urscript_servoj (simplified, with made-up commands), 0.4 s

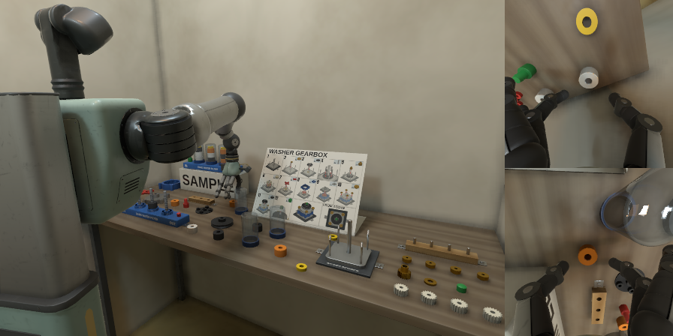R joints 102 12 -131 54 -67 33 -32, 675 -204 883, -5 0 -100, -96 26 4, 61, tips 0 -41 145, 23 102 129, 0 38 147, -23 103 129. L joints 108 53 -124 85 -65 1 69, 615 439 889, 20 10 -97, -61 80 -4, 61, tips 0 41 145, 23 -102 129, 0 -39 146, -23 -99 133. Torso joints 702. Base. Camera -549 -563 1291, 95 21 -22, 21 -98 -3
right: servoj([1.7887, 0.2176, -2.2808, 0.9465, -1.1673, 0.5758, -0.5523])
right: rq_move(131)
right: set_thumb([0.000, -0.041, 0.145])
right: set_index([0.023, 0.102, 0.129])
right: set_middle([0.000, 0.038, 0.147])
right: set_ring([-0.023, 0.103, 0.129])
left: servoj([1.8935, 0.9295, -2.1617, 1.4903, -1.1357, 0.0200, 1.2077])
left: rq_move(131)
left: set_thumb([0.000, 0.041, 0.145])
left: set_index([0.023, -0.102, 0.129])
left: set_middle([0.000, -0.039, 0.146])
left: set_ring([-0.023, -0.099, 0.133])
set_torso([0.702])
set_base([0.000, 0.000, 0.0000])

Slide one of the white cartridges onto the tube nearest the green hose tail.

right: servoj([1.7888, 0.2162, -2.2813, 0.9462, -1.1668, 0.5748, -0.5509])
right: rq_move(130)
right: set_thumb([0.000, -0.040, 0.145])
right: set_index([0.023, 0.103, 0.129])
left: servoj([1.8793, 0.9248, -2.1615, 1.4844, -1.1242, 0.0160, 1.2049])
left: rq_move(145)
left: set_thumb([0.000, 0.036, 0.145])
left: set_middle([0.000, -0.034, 0.146])
left: set_ring([-0.023, -0.103, 0.129])
set_base([0.000, 0.000, -0.0002])
